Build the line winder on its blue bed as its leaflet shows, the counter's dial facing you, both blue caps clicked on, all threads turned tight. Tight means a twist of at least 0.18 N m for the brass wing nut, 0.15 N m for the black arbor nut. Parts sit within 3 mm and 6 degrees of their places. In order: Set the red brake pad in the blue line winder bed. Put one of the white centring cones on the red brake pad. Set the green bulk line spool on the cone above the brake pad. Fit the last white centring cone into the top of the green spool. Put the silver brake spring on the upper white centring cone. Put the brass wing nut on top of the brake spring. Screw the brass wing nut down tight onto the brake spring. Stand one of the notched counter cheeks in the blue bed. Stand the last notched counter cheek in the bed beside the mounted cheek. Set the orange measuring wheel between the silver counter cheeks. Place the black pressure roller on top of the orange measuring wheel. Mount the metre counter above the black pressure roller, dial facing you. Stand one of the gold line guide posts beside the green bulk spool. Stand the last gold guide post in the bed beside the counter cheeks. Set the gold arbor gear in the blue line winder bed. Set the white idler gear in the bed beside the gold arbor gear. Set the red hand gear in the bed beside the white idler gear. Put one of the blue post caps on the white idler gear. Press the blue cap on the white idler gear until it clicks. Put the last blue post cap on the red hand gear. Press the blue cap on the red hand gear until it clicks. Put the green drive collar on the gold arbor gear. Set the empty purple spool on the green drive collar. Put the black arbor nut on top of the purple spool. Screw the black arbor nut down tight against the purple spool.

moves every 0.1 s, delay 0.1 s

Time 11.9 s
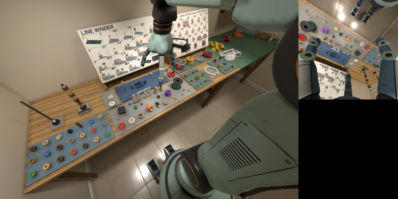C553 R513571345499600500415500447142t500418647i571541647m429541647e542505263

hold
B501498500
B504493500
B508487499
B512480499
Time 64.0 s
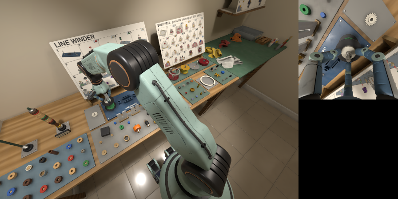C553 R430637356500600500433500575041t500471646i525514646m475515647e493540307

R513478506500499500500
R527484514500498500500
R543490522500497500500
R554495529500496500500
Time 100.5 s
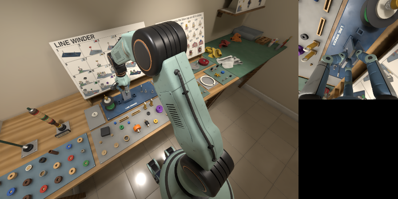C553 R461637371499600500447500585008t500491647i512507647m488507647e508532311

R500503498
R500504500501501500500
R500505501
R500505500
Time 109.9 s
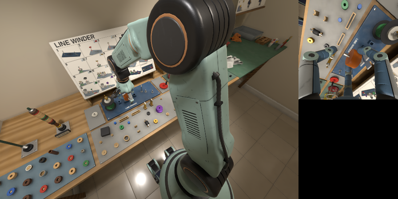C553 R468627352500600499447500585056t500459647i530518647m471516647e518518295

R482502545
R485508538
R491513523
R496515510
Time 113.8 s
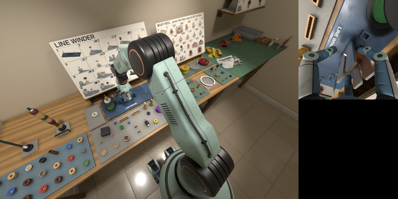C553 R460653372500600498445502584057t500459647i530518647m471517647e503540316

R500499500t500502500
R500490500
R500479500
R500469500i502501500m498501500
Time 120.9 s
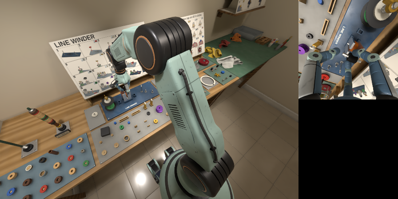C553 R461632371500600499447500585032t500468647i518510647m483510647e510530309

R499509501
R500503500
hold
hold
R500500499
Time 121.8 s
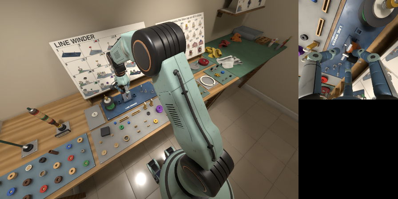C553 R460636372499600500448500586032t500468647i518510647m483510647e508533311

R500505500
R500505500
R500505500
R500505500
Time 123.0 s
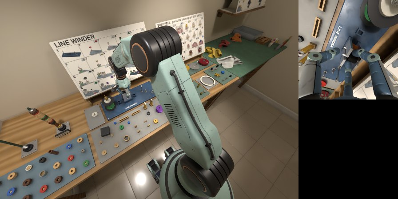C553 R460643372499600500448499586032t500468647i517510647m483510647e506535313

R500505500
R500504500
hold
hold
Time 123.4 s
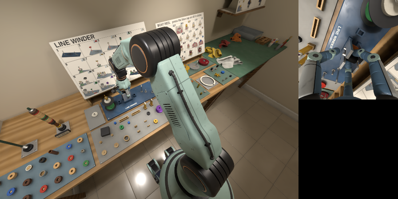C553 R460645372499600500448499586032t500468647i517510647m483510647e506536313

Ri492499497m508499497
Ri497500499m503500499
Rt500499500i501501500m499501500
Ri502501500m498501500
Rt500502500
Rt500505500
R500499500
R500491500
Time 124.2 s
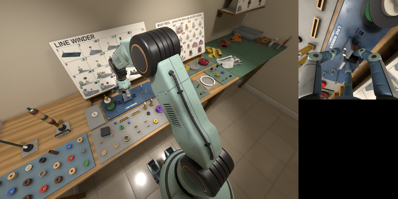C553 R460645372499600500448499586034t500469647i520511647m480511647e506536313

R500482500i503502500m497502500
R500480500i505503499m495503499
R499483500
R499490500
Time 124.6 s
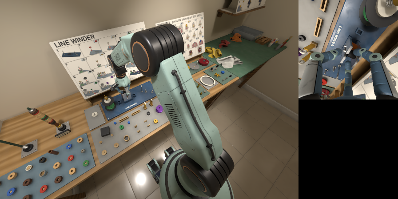C553 R460639372499600500448499586036t500472647i522512647m478512647e507534312

Ri501501500m499501500
hold
hold
R499496489500503500500t500488500i510506500m489506500
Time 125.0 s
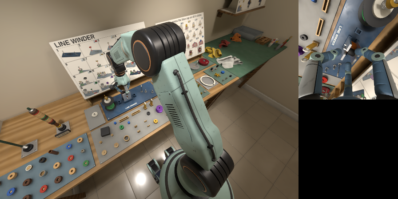C553 R460636372499600500448499586040t500472647i524514646m476514646e507533311

R496492475500507500500t500481500i516510500m484509500
R491494458500511500500
R486499445500515500500
R483504439500517500500i504502500m496502500
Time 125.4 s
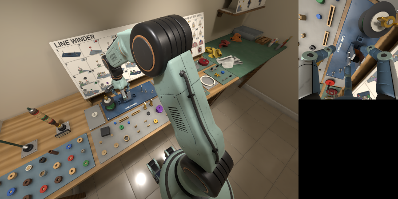C553 R457634358499600500460499591073t500455647i538522647m462522647e508528305

R481507440500518500500
R478511441499519500500
R475514443499519500500
R471518446499520500500
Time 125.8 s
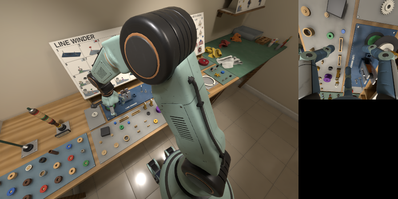C553 R448638333500600501486499599077t500453647i540523647m459523647e506523295

R469522450499520500500
R471527459499518500500
R473530466499515501500
R483528479499510501500
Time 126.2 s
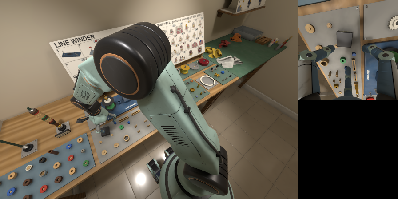C553 R435648313500600500513500599077t500453647i540523647m459523647e497526290

R492522491
R497513498500501501500
hold
hold
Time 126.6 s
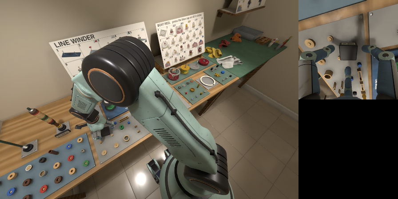C553 R431656309499600500520500598077t500453647i540523647m459523647e490532289

hold
R500506500500501500500t500512500i490494500m510494500
R500511500
R500513500t500512500i489494500m511494500
R500511500t500503499i496498499m504498499
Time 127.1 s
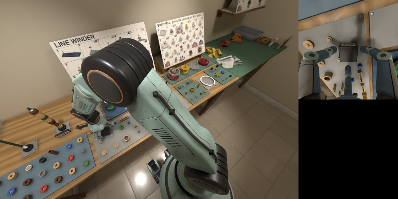C553 R431659309499600500520500598062t500462647i534520647m466519647e489533290

R500508500t500506498i493495498m506497498
R501505500t500510497i488491496m510494496
Rt500511497i488490496m511494496
R500502500m509495497
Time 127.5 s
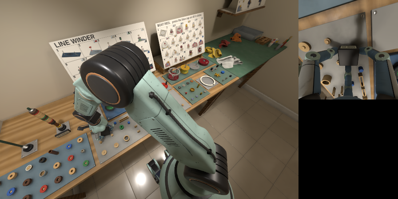C553 R431662309499600500520500598053t500464646i531519646m472516645e487535290

hold
hold
Ri489490496
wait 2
R501490502500498499500
R503479506500495499500
R507471517501488500500i490489496
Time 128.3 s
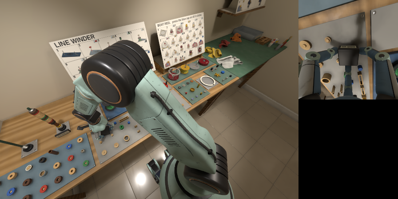C553 R432659309500600500518500598053t500464646i531519646m473516645e488534290

R511468527501479501500
R513470533502474501500
R514474535502472500500
R514477536502471500500
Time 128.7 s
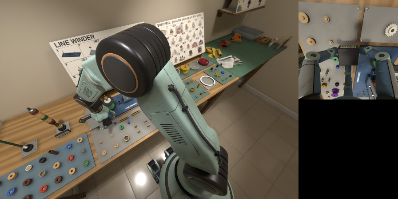C553 R436646321498600502487498599053t500464646i531519646m473516645e496527291

R515479538502470500500
R516481538503469500500
R516483538503469500500i489488496m507496498
R516484538503469499500
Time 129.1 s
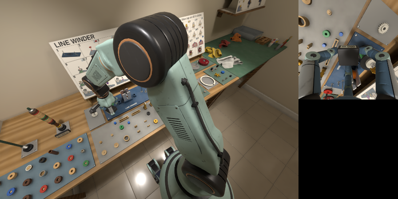C553 R443637337496600504445495583053t500464646i531518646m473516645e503524294

R515485539503469499500
R516486540503468499500
R516488539504468499500
R516490540504468499500
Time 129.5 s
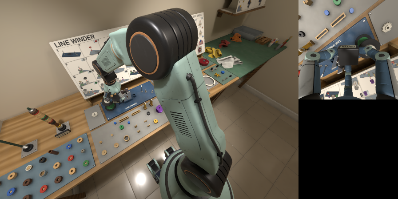C553 R451631354495600506413492549053t500464646i532518646m473516645e508524299

R516492540504468498500
R515498536504471498500
R513504529503476498500
R508510518502485499500i489488496m506495498
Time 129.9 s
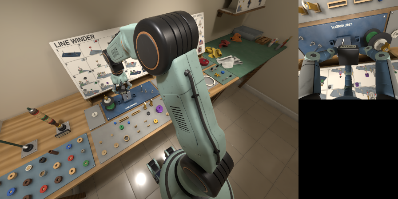C553 R457629371493599509400493506053t500464646i532518646m474516645e510526304

R503513508501493500500
R501509502
R500503500
hold
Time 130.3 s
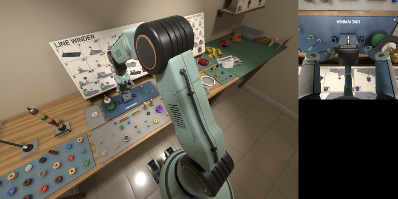C553 R459633374493599509400493496053t500464646i532518646m473515645e510529308

hold
hold
R500501500501501500500
R500503500501502501500
R499503500m505495498
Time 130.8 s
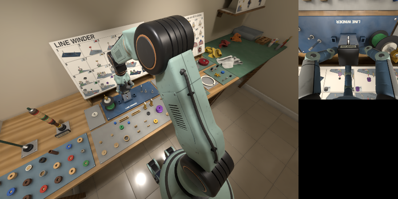C553 R459633374493599510400493497053t500464646i532518646m473515645e510529308

R500503500
R501502499
R502501498
R500501500497500498500
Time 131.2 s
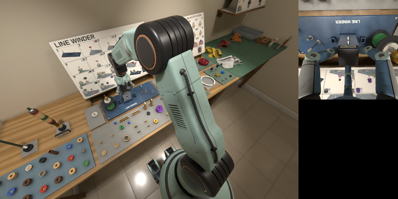C553 R459634374492599510400493498053t500464646i532518646m473515645e510529308

R499502502494500496500
R498503503495500496500
R499502502496500497500
R499502501497500498500
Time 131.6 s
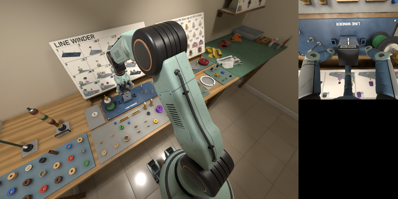C553 R459635374497600504400497498053t500464646i532518646m473515645e508532310

R499502501497500498500m504496499
hold
hold
R500501500
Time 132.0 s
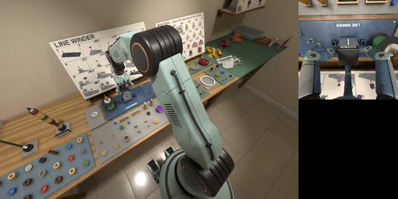C553 R458636375499600500400499498053t500464646i532518646m473515645e506535313

hold
Rt500508498i492491497m503497499
Rt500503499i497497499m501499499
Rt500499500i501501500m499501500
Rt500497500i503502500m497502500
Rt500496500i504502500m496502500
hold
Rm495503500
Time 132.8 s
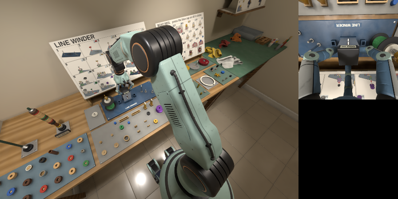C553 R458636375499600500400499498059t500460646i534520646m470517645e506535313

Rm495503501
R500498500m496503501
R500493501
R500488501
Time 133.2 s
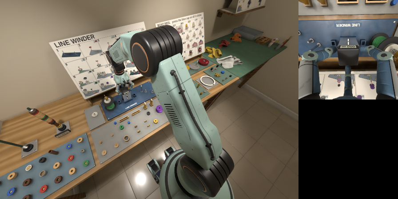C553 R458636375499600500400499498065t500459646i536521646m466519646e506535313

R500486500
R500489499
R500493500
hold
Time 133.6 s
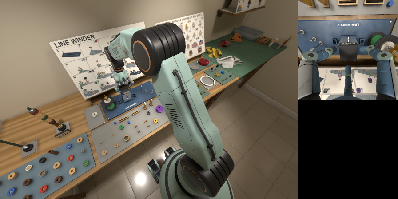C553 R458631375499600501400499498066t500459646i536521646m464520646e507533311

hold
hold
R505498497500512500500t500511500i490495500m510494500
R512495494500525500500
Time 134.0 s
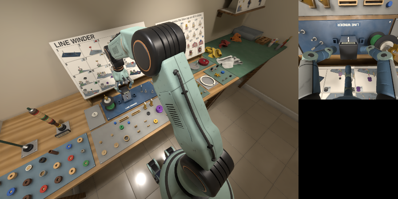C553 R459630375499600500400499500066t500459646i536520646m465520646e508533311

R520495490500538500500t500511500i490494500m510494500
R524498487500548500500t500511500i490494500m510494500
R527500486500553500500t500511500i491494500m510494500
R527501486499553500500t500510500i491495500m509495500
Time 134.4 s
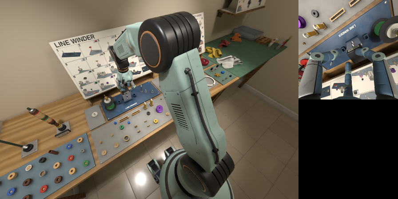C553 R467628370499600501418499558036t500475646i523513646m477513647e512527307

R526503486499554500500t500503499i496498499m505497498
R526504486500555500500t500502500i497499500m503499500
R526505487500554500500t500502500i497498499m504498499
R527507486499555500500t500507498i492495497m508495497
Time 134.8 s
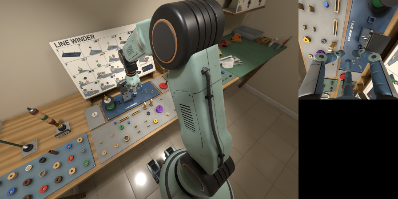C553 R479630364499600501485499599022t500481646i517510646m484509646e518521302

R527510486499555500500t500501500i499499500m502499500
R526513486500553500500t500504499i495497498m505497498
R524518487500550499500t500497501i503502502m496503502
R521521489500543499500t500498501
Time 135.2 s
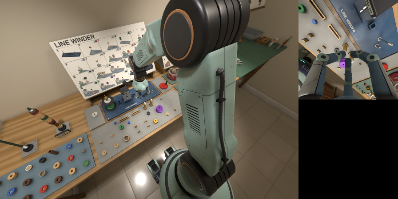C553 R489634359499600501553500585013t500484645i513507645m489506645e523518299

R514521493500527500500m495503502
R506519497500513500500
R502512499
R500504500500501500500
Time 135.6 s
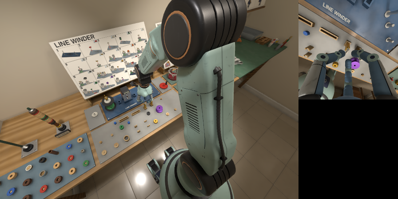C553 R495643356499600501584500554019t500483646i515509646m485509646e523519300

hold
hold
R500506500
R499511500
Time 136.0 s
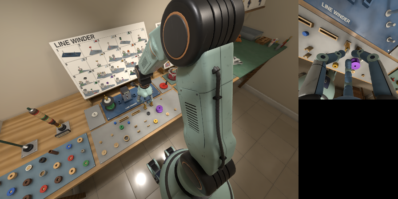C553 R495644356499600501585500553019t500483646i515509646m485509647e523519301

R499513500
R500511500
R500507500
R500504500
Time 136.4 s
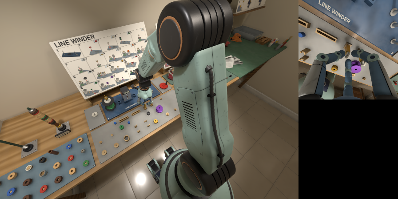C553 R495649356499600500585500553019t500483646i515509646m485509647e522521304

hold
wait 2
Rt500504500i496498500m504497500
hold
Rt500504500i496498500m504497500
